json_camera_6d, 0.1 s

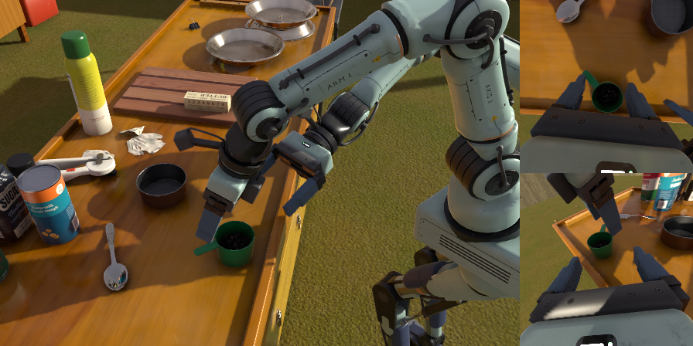R 17 35 814, -68 68 -27, -69 -48 55, 94. L -72 74 748, -33 70 63, 34 -54 77, 72. Camera 1531, 0 -76 -65
{"right": {"position": [0.017, 0.035, 0.814], "rotation": [-0.241, -0.562, -0.791, -0.688, -0.476, 0.547], "gripper": 0.094}, "left": {"position": [-0.072, 0.074, 0.748], "rotation": [-0.883, -0.465, 0.062, 0.338, -0.538, 0.772], "gripper": 0.072}}

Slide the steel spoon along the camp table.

{"right": {"position": [0.011, 0.045, 0.808], "rotation": [-0.240, -0.565, -0.789, -0.688, -0.474, 0.549], "gripper": 0.094}, "left": {"position": [-0.116, 0.073, 0.749], "rotation": [-0.798, -0.551, 0.242, 0.510, -0.404, 0.760], "gripper": 0.069}}
